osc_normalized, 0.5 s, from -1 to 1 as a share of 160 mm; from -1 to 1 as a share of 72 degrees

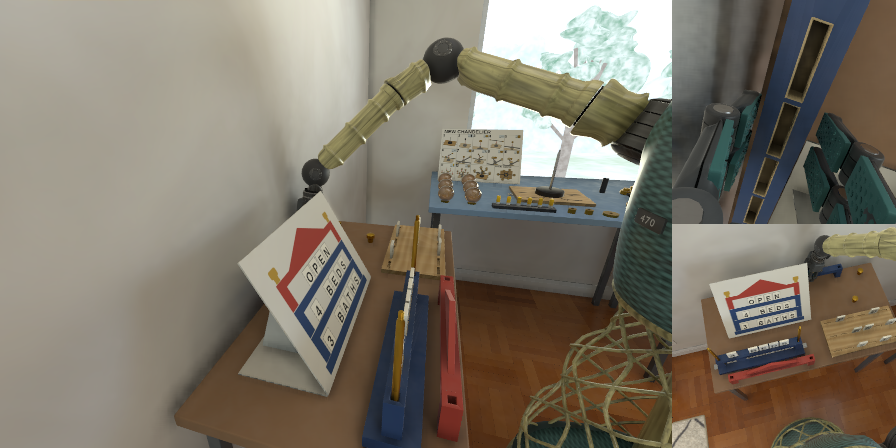R 896 -323 55, 14 18 -97, -98 15 -11, 48. Camera 670 581 515, 13 -91 -39, -99 -13 -2

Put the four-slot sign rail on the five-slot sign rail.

[-0.002, -0.004, 0.029, 0.000, 0.000, 0.000, 1.00]
